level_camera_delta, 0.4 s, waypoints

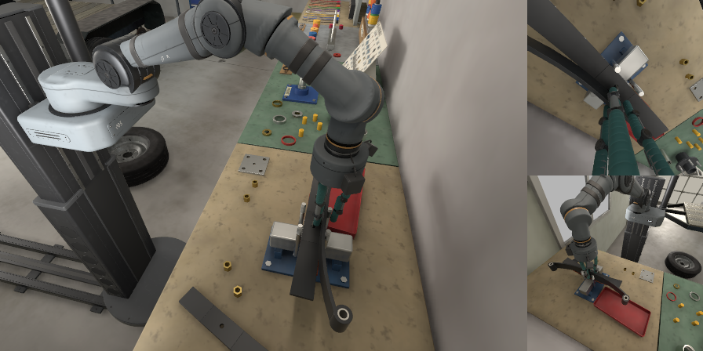R 148 508 419, 0 100 2, -97 -1 26, 33. Base. Camera 669, 1 68 73, 100 -2 0

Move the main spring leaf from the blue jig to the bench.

R500500500500500500468
